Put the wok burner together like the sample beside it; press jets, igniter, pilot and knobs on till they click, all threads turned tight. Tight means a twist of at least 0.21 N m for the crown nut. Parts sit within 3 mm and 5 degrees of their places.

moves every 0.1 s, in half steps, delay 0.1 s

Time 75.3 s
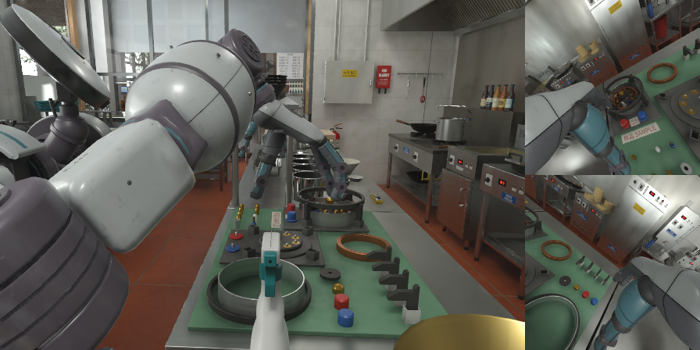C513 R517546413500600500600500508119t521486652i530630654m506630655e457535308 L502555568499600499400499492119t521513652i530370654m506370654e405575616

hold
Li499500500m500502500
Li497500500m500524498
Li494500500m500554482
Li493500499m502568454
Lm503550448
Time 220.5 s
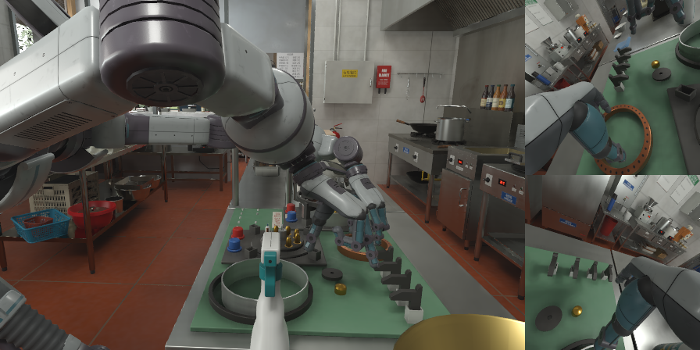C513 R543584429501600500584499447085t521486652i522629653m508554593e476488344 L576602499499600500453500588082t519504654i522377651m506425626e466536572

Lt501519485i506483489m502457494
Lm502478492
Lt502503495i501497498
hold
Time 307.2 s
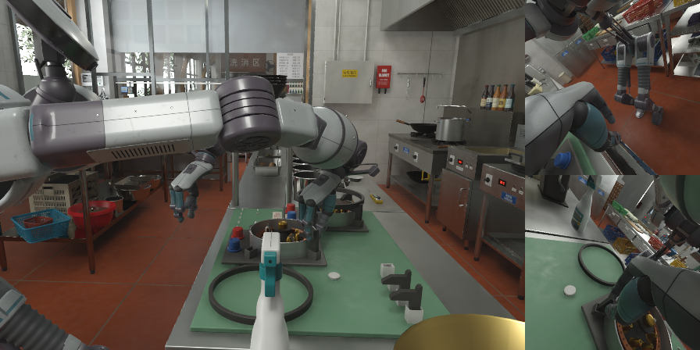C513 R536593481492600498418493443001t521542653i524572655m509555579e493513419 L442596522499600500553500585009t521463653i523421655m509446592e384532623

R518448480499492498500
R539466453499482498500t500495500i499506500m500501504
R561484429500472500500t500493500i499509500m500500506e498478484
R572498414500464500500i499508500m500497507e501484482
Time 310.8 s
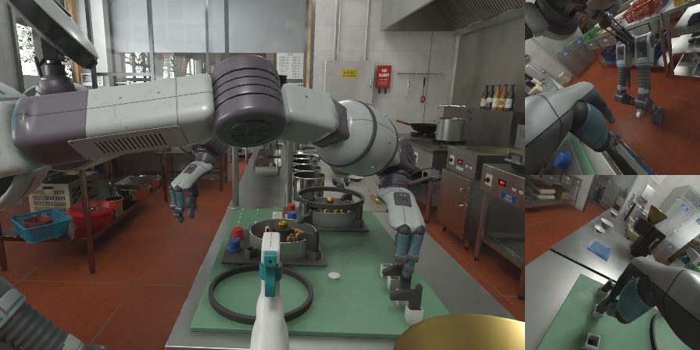C513 R578591431499600493481493402000t521546653i525572654m509554582e494506399 L442596522499600500553500585009t521463653i523421655m509446592e384531623

R440456538500540500500
R422476547499554503500
R419492551500560504500m500501498
R425498549502560504500
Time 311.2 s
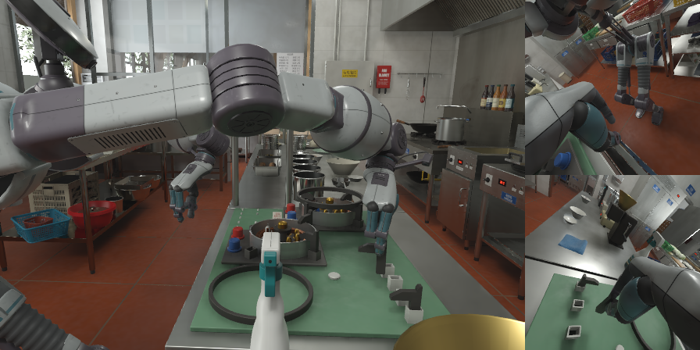C513 R564583439498600494451494413000t521546653i525572654m509555580e494502399 L441596522499600500553500585009t521463653i523421655m509446592e384531623

R429498543502560504500
R432498539502562504500
R434498538502562504500e502508480
R436498539502562504500e500500474
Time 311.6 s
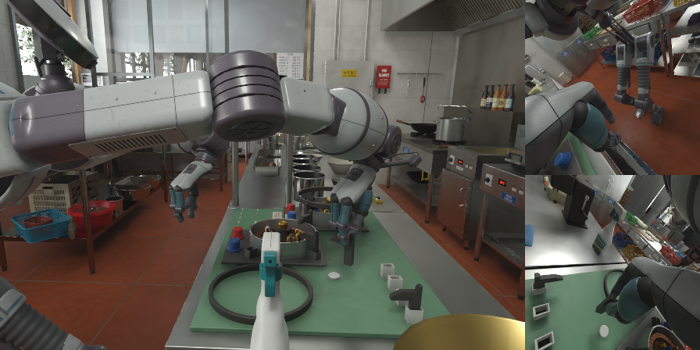C513 R549583448496600496419495442000t521546653i525572654m509555578e494504397 L441596522499600500553500585009t521463653i523421655m509446592e384531623

R438498539502562504500
R439494536503562503500
R437500535503560503500
R437498535503560503500
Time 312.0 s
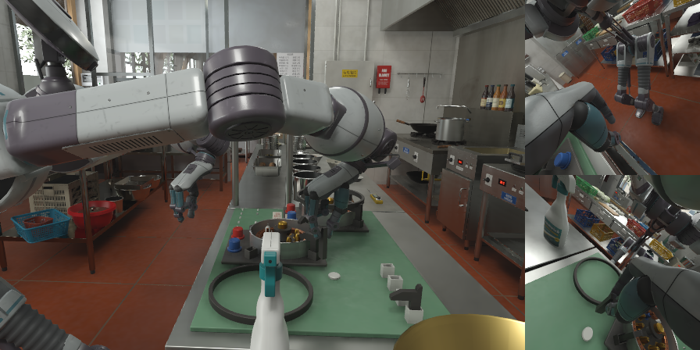C513 R536583457495600499402495483000t521546653i525572654m509555578e493503390 L441596522499600500553501585009t521463653i523421655m509446592e384532623

R435498538503562503500t503516495e488486436
R435498538503562503500e486482434
R433496541503562503500e483482433
R429496543505562502500e480480430
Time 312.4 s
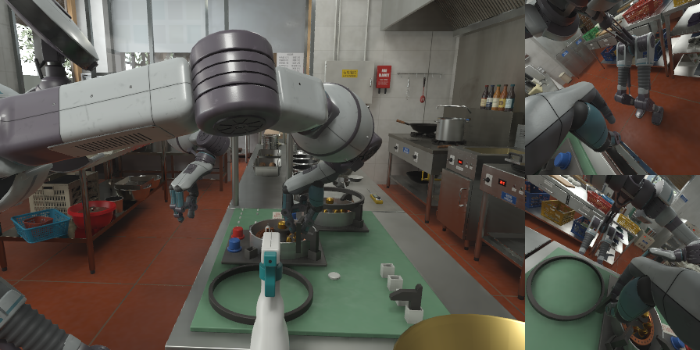C513 R523583465495600502404495526000t522546653i525572654m509555578e491500377 L441596522499600500553501585009t521463653i523421655m509446592e384532623

R425498544504562500500e476476432
R421498546504560500500e474466442
R413500551504558500500e475462454
R413502551504554500500
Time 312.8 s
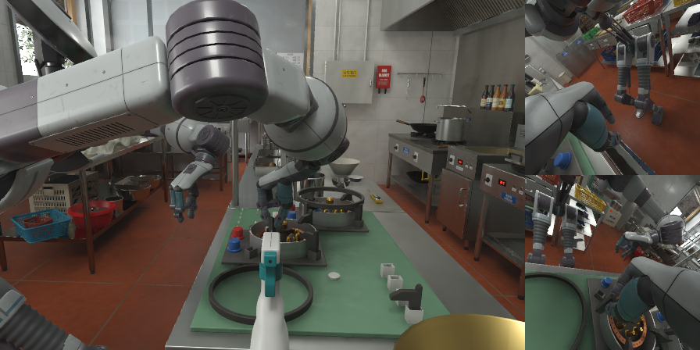C513 R507583474498600505424495565000t522546653i525572654m509555578e486494365 L441596522499600500553501585009t521463653i523421655m509446592e384532623

R434518538504540500500
R462530522503524501500
R486524508
R497510503
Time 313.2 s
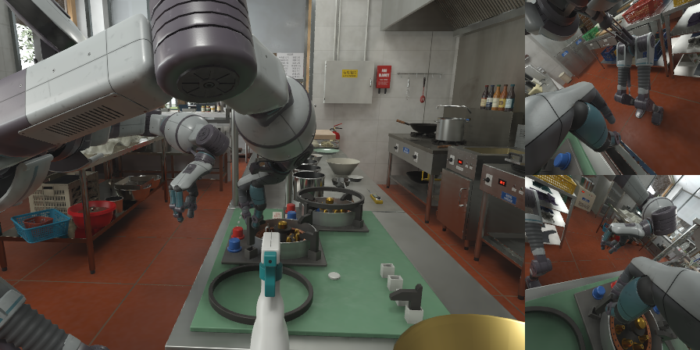C513 R495587482499600506442494582000t522546653i525572654m509555578e483487362 L441596522499600500553500585009t521463653i523421655m509446592e384532623

R500502500503500501500
hold
hold
R499500503
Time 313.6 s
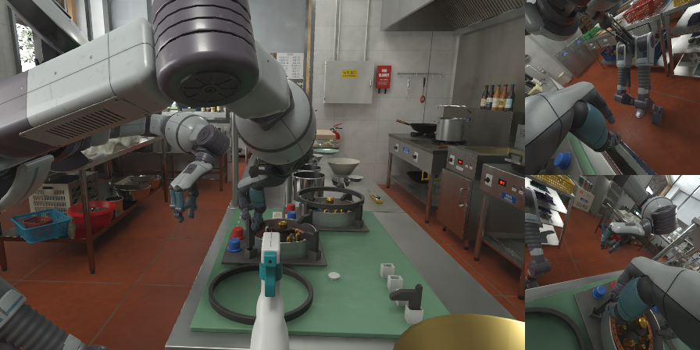C513 R495587482499600508443493582000t522546653i525572654m509555578e484489361 L441596522499600500553500585009t521463653i523421655m509446592e384532623

R500504504
R499508503
R500510500
R499510498
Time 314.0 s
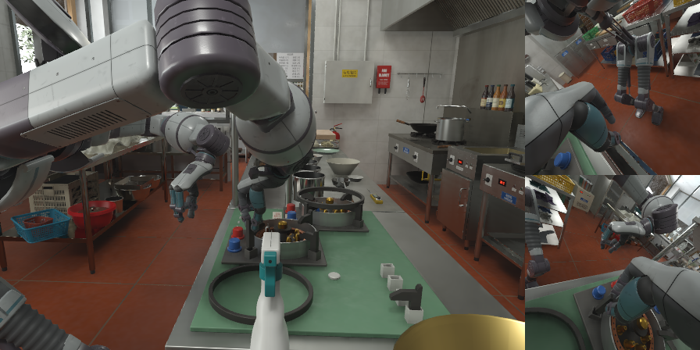C513 R495589482499600508443493582000t522546653i525572654m509555578e484489362 L441596522499600500553500585009t521463653i523421655m509446592e384532623

R500510500
R500510500
R500510500
R500510500
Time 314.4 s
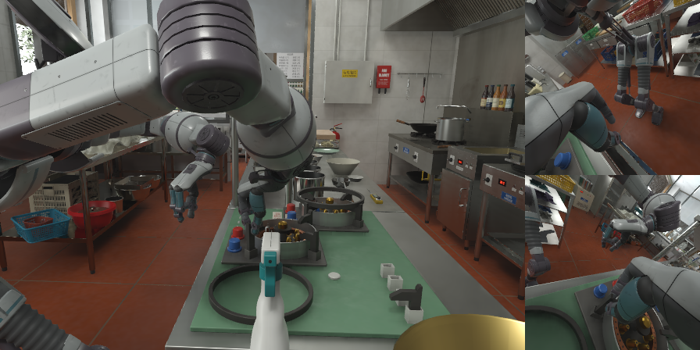C513 R495591482499600508443493582000t522546653i525572654m509555578e485491362 L441596522499600500553500585009t521463653i523421655m509446592e384532623

R498510501
R498510501
R500512500t504516495
R500512500
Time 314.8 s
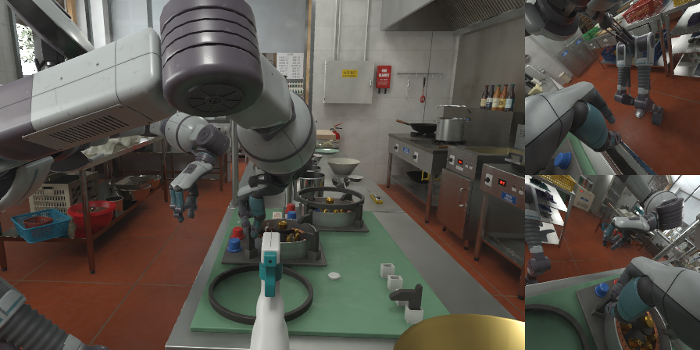C513 R495593482499600508443493582000t522546653i525572654m509555578e485492363 L441596522499600500553500585009t521463653i523421655m509446592e384532623

R500512500
R500510500
hold
R500498500
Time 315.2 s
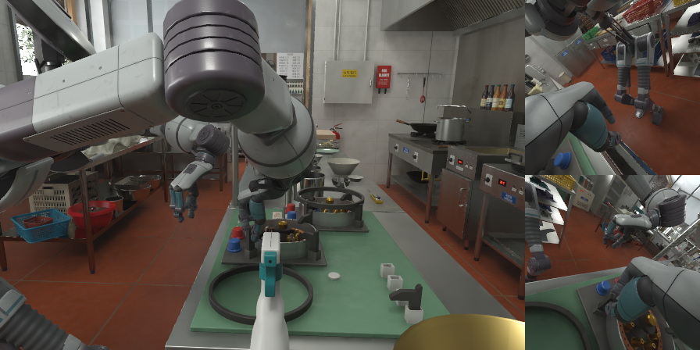C513 R495596482499600508443493582000t522546653i525572654m509555578e486493363 L441596522499600500553500585009t521463653i523421655m509446592e384532623

hold
hold
hold
hold
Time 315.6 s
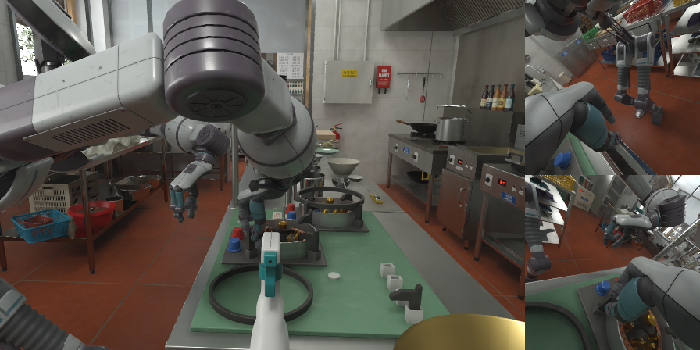C513 R495595482499600508443493582000t522546653i525572654m509555578e486493363 L441596522499600500553500585009t521463653i523421655m509446592e384532623

R498500501
Rt503514496i502487496
R498502501t501506498i500495498
Rt500499500i500501500
R500484500
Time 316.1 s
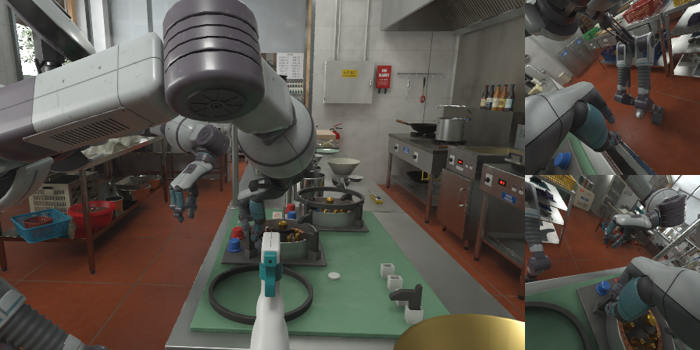C513 R495595482499600508443493582000t522545653i525572655m509555578e486493363 L441596522499600500553500585009t521463653i523421655m509446592e384532623

R500460500
R503442497502502499500t501500500i500501500
R508438492t501498500i500502500
R533450471500508500500t500493500i499507500m500499505
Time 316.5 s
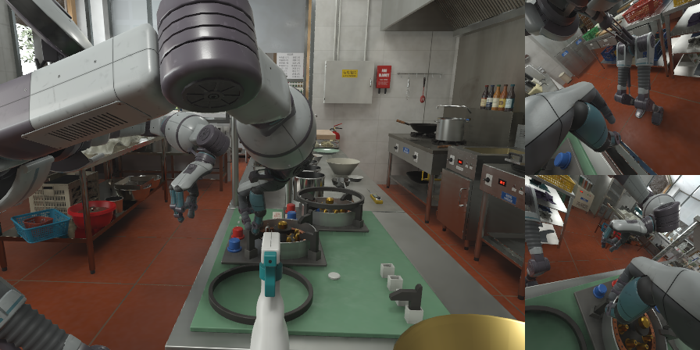C513 R496589482499600508443493582000t522544653i525574655m509555578e484490361 L441596522499600500553500585009t521463653i523421655m509446592e384532623

R567470446498514501500t499492500m500499507
R589486428499520503500m500501509
R597496421501522502500i499502500m500500508
R598500418500526500500m500500503
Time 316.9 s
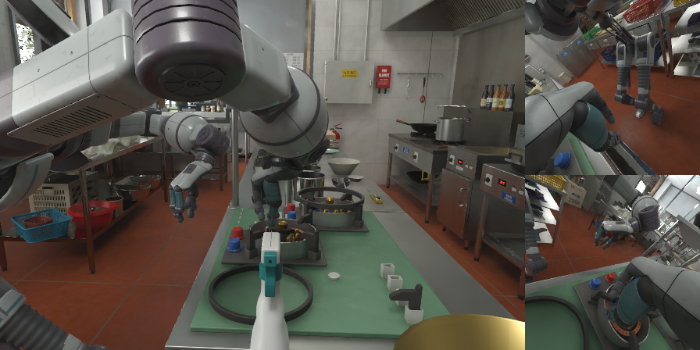C513 R507581472499600508451493587010t522537653i524580655m509555585e480488353 L441596522499600500553500585009t521463653i523421655m509446592e384532623

R599500420498528501500t500499500m499500503
R597500421498530501500m499500503
R598502423498532501500m500500504
R597500421497534499500m500500502e486498476
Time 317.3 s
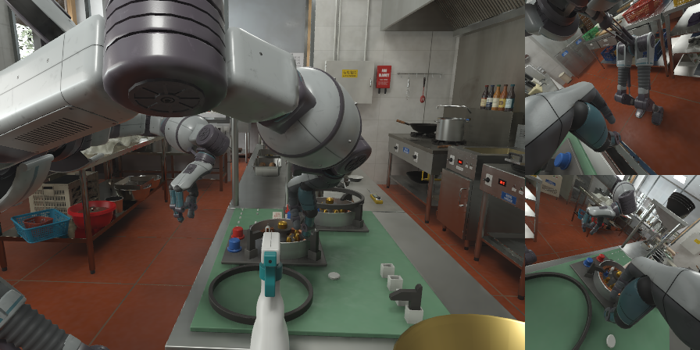C513 R528581455500600508469492595012t522536653i523581655m508555590e476491343 L441596522499600500553500585009t521463653i523421655m509446592e384532623

R597500421497532499500m500500501e489514474
R597498421498532501500m500500501e494528474
R599502420500530500500
R599502420499528498500
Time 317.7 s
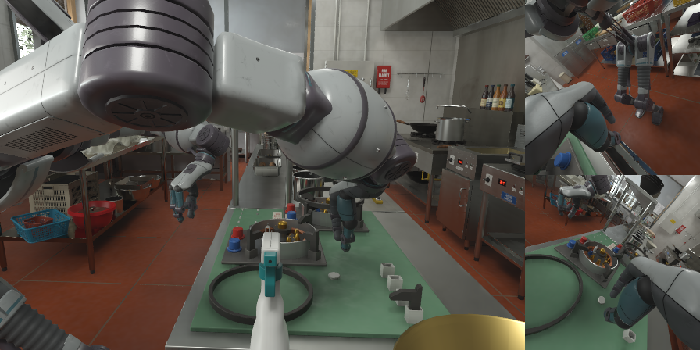C513 R549581438500600507493493599012t522535653i523581655m508555592e474495338 L441596522499600500553500585009t521463653i523421655m509446592e384532623

R597502421497526499500
R592512425497524499500
R586524432499520498500
R559538454500512500500
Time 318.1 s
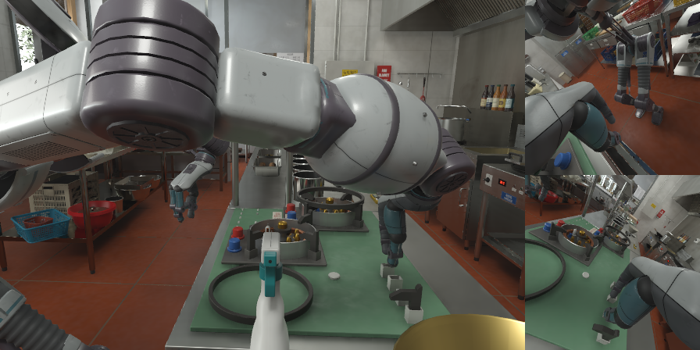C513 R570581421501600507512493599012t522535653i523581655m509555593e476500337 L441596522499600500553500585009t521463653i523421655m509446592e384532623

R530546479499506498500
R507536497
hold
hold
